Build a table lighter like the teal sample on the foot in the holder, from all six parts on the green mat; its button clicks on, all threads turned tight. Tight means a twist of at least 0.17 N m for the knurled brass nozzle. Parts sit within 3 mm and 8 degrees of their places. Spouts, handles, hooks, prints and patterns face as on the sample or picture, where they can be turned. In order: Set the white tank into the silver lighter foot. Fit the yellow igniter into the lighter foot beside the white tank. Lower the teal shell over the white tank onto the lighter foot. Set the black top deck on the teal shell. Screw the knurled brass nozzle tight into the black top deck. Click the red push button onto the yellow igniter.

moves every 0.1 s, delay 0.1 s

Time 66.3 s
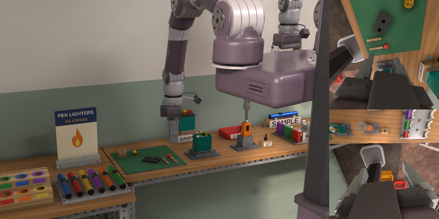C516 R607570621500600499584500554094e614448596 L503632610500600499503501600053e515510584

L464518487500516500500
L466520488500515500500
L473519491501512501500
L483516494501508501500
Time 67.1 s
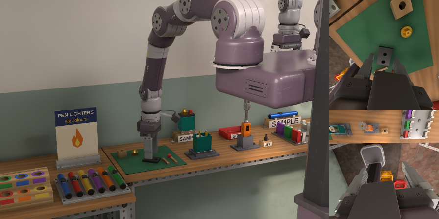C516 R607570621500600499584500554094e614448596 L488643604500600499528501596053e504522579

hold
L501504500
L501509500
L501510500
L501508499
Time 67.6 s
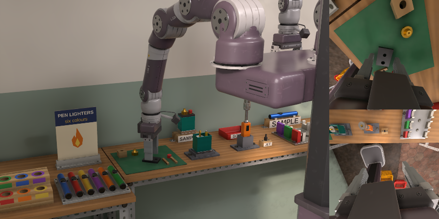C516 R606570621500600499584500554094e614448596 L488645604500600499528501596053e504526579

L501505499
L500503499
L500501499
hold
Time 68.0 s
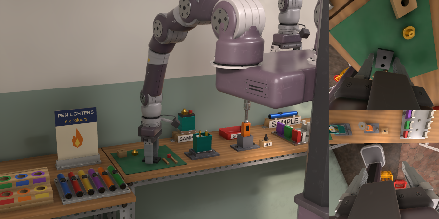C516 R606570621500600499584500554094e614448596 L488648605500600499528501596053e504528579

L501499499500500500475
hold
hold
hold
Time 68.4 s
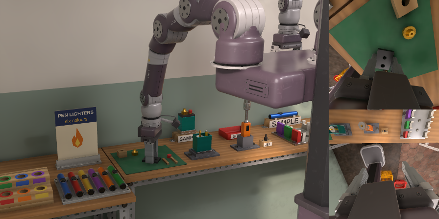C516 R606570621500600499584500554094e614448596 L488648604500600499528501596039e505528579

L500498499
L501491499
L504481500500499500500
L513470504500494500500
L523463507500489500500
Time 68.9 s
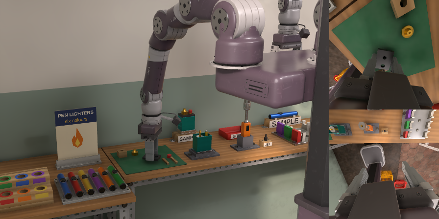C516 R606570621500600499584500554094e614448596 L488644604500600499527501596039e505524580

L533464509500485499500
L539468512500482499500
L542474513500481499500
L543478513500481499500
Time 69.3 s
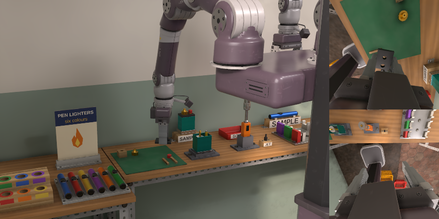C516 R607570621500600499584500554094e614448596 L501630609500600500507500600039e513509583

L544482513500481499500
L546485514500481500500
L547490514500483500500
L544495513500485499500
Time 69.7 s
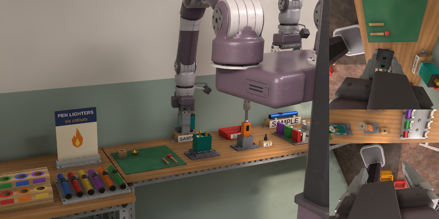C516 R606570621500600499584500554094e614448596 L522621616499600499476500597039e531501587

L532501510500489499500
L519506505500493499500
L508505502
hold
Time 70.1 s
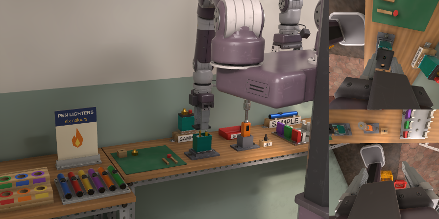C516 R607570621500600499584500554094e614448596 L533622619499600499462501593039e537502588

hold
hold
hold
hold
L500501499
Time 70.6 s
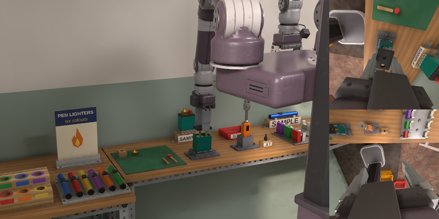C516 R607570621500600499584500554094e614448596 L534623620500600499462501592039e538503589

L500503499
L500504499
L500505499
L500506498
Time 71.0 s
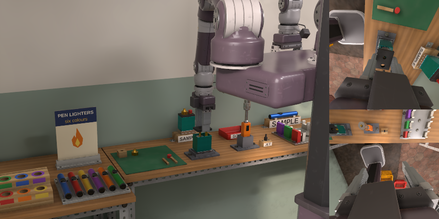C516 R607570621500600499584500554094e614448596 L534624620500600499462501592039e538504589

L500506498
L500506499
L500505499
hold
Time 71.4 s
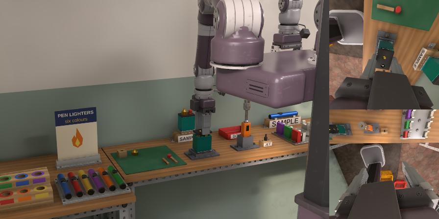C516 R607570621500600499584500554094e614448596 L534627620500600499462501592039e538507589

L499500499
hold
hold
L500501499
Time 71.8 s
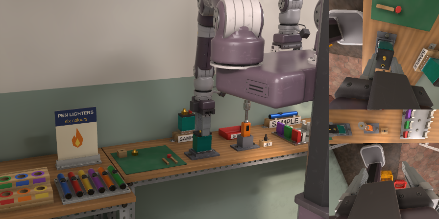C516 R607570621500600499584500554094e614448596 L534628620500600499462501592039e537508589

L500502499
L500502499
L500501499500500500511
hold
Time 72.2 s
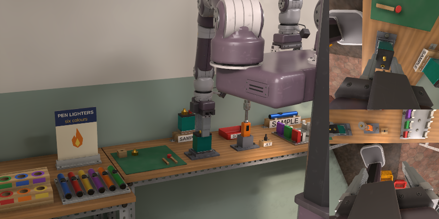C516 R607570621500600499584500554094e614448596 L534629620500600499462501593039e537509589

L500500498
hold
L500498498
L499492499
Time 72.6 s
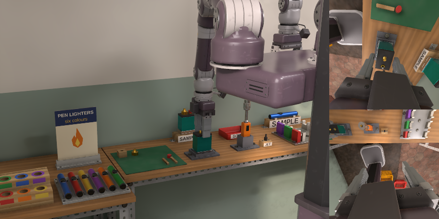C516 R607570621500600499584500554094e614448596 L534629620500600499462501592050e537509589

L496486499
L482483499
L467485498
L456492498500499500500
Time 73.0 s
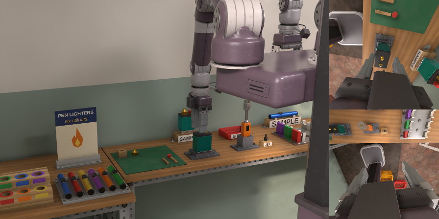C516 R607570621500600499584500554094e614448596 L529623620500600499462501593050e535504589

L450500498500499500496
L448506498500499500500
L448509498500499501497
L450511498500499501500
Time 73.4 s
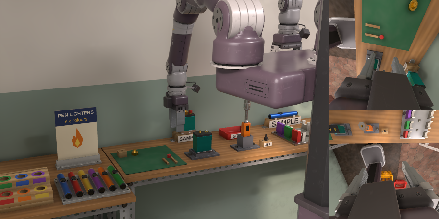C516 R606570621500600499584500554094e614448596 L508624619501600499461501592043e521506586

L450512498501499501497
L450515498501499501500
L451517499500499501500
L456518499500499501500
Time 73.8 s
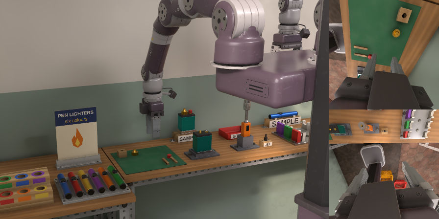C516 R606570621500600499584500554094e614448596 L484631619501600499459501591040e506519582

L463519499
L475517499
L487513499
L495506499
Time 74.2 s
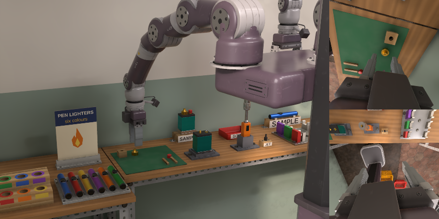C516 R606570621500600499584500554094e614448596 L472638618501600499459501591040e501531579

hold
L501499500
hold
hold
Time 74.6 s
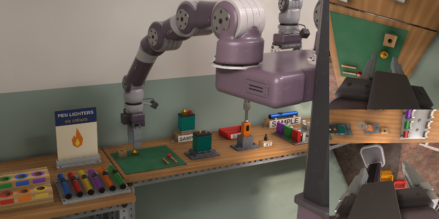C516 R606570621500600499584500554094e614448596 L472639618500600499459501591040e501533578

hold
L500506499
L500512499
L501515499
L501513500
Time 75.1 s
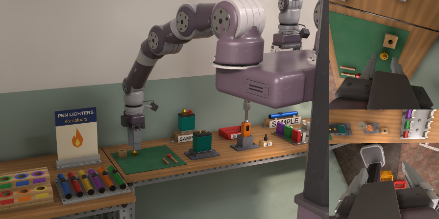C516 R606570621500600499584500554094e614448596 L472643619500600499459501591040e501539577

L501509499
L500504499501499500473
hold
L500499499500500500500
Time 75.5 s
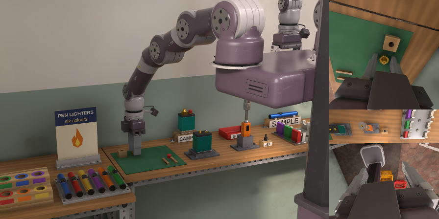C516 R606570621500600499584500554094e614448596 L472646619500600499458501591024e502543576

hold
L501498499
L504492499
L508485499500499500500
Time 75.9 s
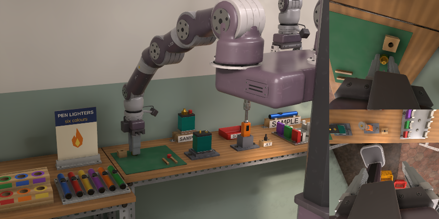C516 R606570621500600499584500554094e614448596 L472646618500600499458501591024e502543576

L518479500500494500500
L529476499500488500500
L538474499500482500500
L544474498499478499500
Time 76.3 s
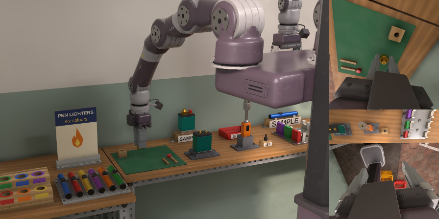C516 R606570621500600499584500554094e614448596 L481638619499600500448500585024e506524581

L548475498499475499500
L549477499500473499500
L548480499500471499500
L549481499500471499500
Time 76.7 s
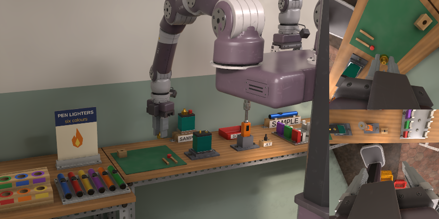C516 R607570621500600499584500554094e614448596 L500628619499600500420500560024e517509585

L550482499499472499500
L550484499499474499500
L546489499500478499500
L540493499500483500500
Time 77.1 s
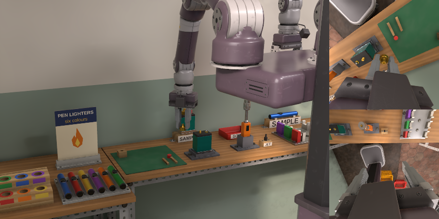C516 R607570621500600499584500554094e614448596 L521621619500600499403500524024e531501587

L528499499500488500500
L517503500500492499500
L507503499
hold
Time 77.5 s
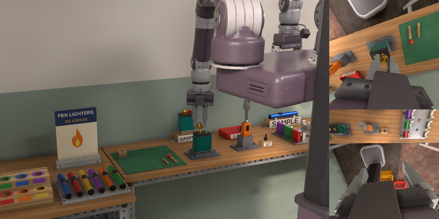C516 R607570621500600499584500554094e614448596 L531621619500600499400500509024e536501587

hold
hold
L500500499
L499502499
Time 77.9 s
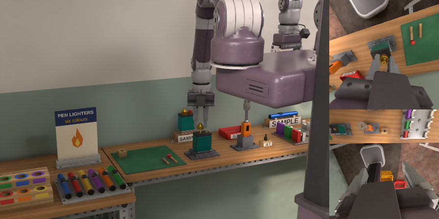C516 R607570621500600499584500554094e614448596 L532621619500600499400500509024e536501588

L499504499
L500504499
L500504500
L500504499
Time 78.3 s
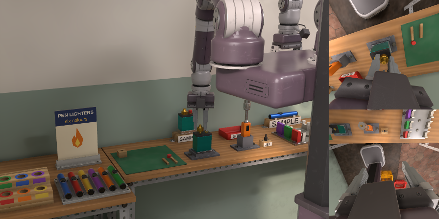C516 R607570621500600499584500554094e614448596 L532623619500600499400500509024e536503588

L500503499
L500502499
hold
hold
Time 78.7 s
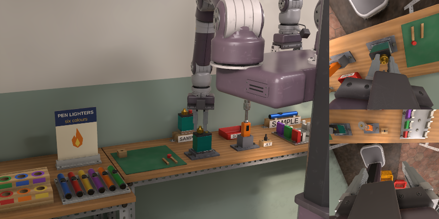C516 R607570621500600499584500554094e614448596 L532624619500600499400500509024e536504588

hold
L499501499500523500500
L500501499500546500500
L500501499500555500500
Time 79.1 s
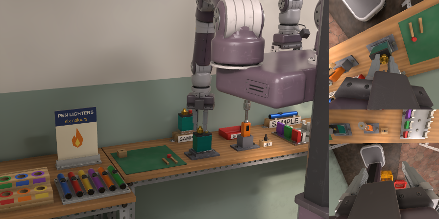C516 R607570621500600499584500554094e614448596 L532624619500600499408500540024e536504588

L499501499500556500500
L499501499501557500500
L500501499501556500500
L500501499500556500500
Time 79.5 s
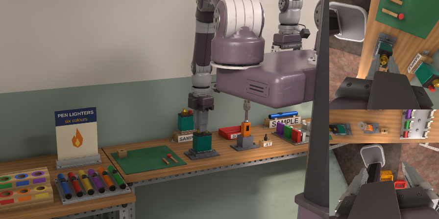C516 R607570621500600499584500554094e614448596 L532624619500600499468501595024e536504588

Re500500499 L499501499500556500500e500500504
L499501499500557500500
L500501499500557501500
L500500499500556500500
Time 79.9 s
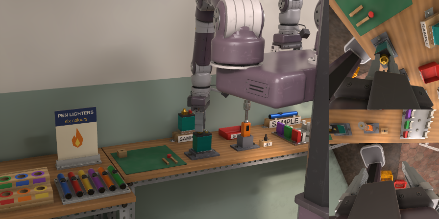C516 R607570621500600499584500554094e614449596 L532624619500600499548501588024e536504589

L500500499500557500500
L500500499500557500500
L500500499500556500500
L500500499500555500500
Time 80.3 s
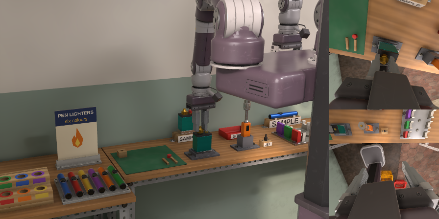C516 R607570621500600499584500554094e614448596 L532624619500600499594500533024e536504589

L500500499501555500500
L500500499501556500500
L500500499500556500500
L500500499500556501500
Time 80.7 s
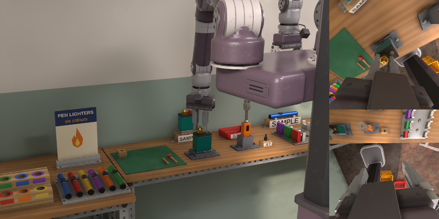C516 R607570621500600499584500554094e614448596 L532624619500600499588499453024e536504589

L500500499500556501500
L500500499500556500500
L500500499500556500500
L500500499500556500500
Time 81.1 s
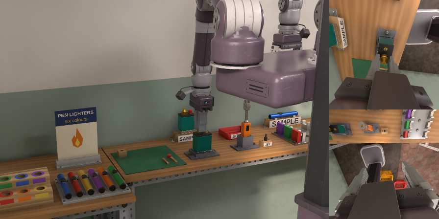C516 R607570621500600499584500554094e614448596 L532624619500600499525499403024e536504589

L500500499501556500500
L500500499501556500500
L500500499500555500500
L500500499500556500500
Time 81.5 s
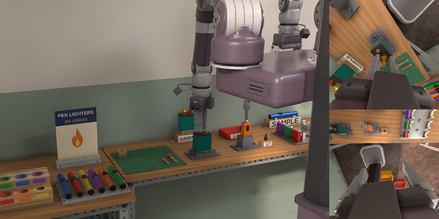C516 R607570621500600499584500554094e614448596 L532624619500600499445499416024e536504589

L500500499500553500500
L500500499500539500500
L500500499500521500510
L500500499500509500509
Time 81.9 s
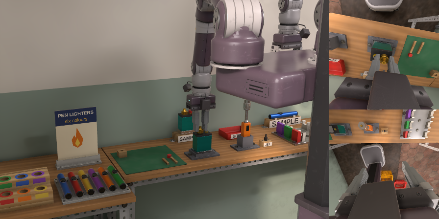C516 R607570621500600499584500554094e614448596 L532624619500600499405499469028e536504589

hold
hold
L499499499501496500500
L499499499501476500500
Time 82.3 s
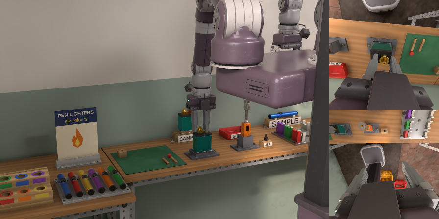C516 R607570621500600499584500554094e614448596 L532625619500600499404499471033e536505589

L500499499500456500500
L500499499500446500500
L500499499500443500500
L500499499500443500500
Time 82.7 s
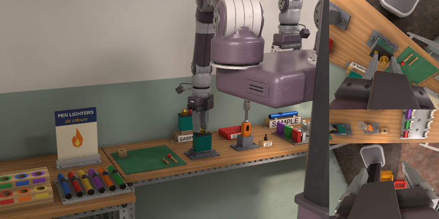C516 R607570621500600499584500554094e614448596 L532625619500600499449499414033e536505589

L500499499500443500500
L500499498500444500500
L500499498500444500500
L500499498500444500500
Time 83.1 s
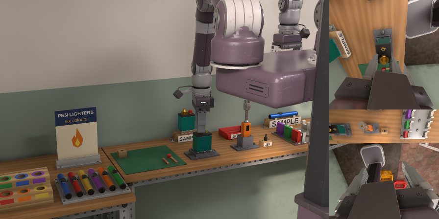C516 R607570621500600499584500554094e614448596 L532625619500600499530499405033e536505588

L500499499500444500500
L500499499500444500500
L500499499500444500500
L500499499501443500500
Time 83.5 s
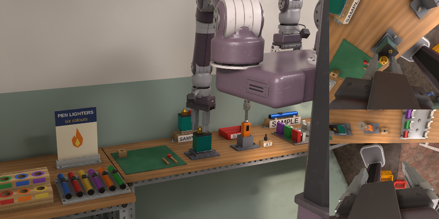C516 R607570621500600499584500554094e614448596 L532624619500600499586500448033e536505588

L500499499501444500500
L500499498500445500500
L500499499500444499500
L500499499500444499500
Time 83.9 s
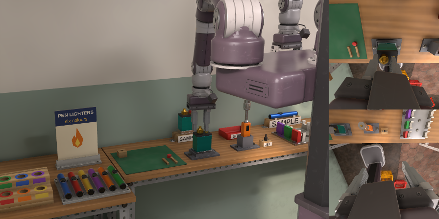C516 R607570621500600499584500554094e614448596 L532624619499600499596501529033e536504588

L499499499500443500500
L499499499500444500500
L500499499500444500500
L500499498500443500500
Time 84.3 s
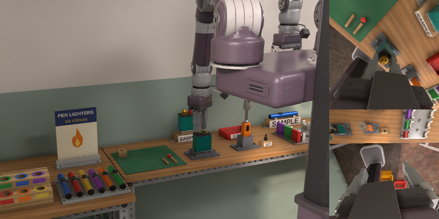C516 R607570621500600499584500554094e614448596 L531624619500600499543501590033e536505588

L500499499501443500500
L500499499501444500500
L500499499500444500500
L500499498500444500500
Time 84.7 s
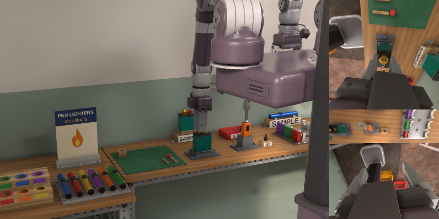C516 R607570621500600499584500554094e614448596 L532624619500600499461501592033e536504588

L500499499500444500500
L500499499500444500500
L500499499500447500500
L500499499501463500500
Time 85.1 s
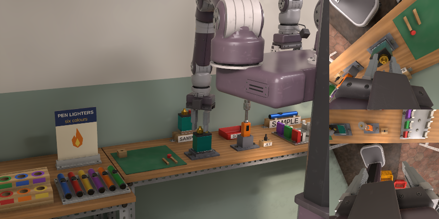C516 R607570621500600499584500554094e614448596 L532624619500600499406500533033e536504588

L500499499501479500500
L500499498500491500500
hold
hold
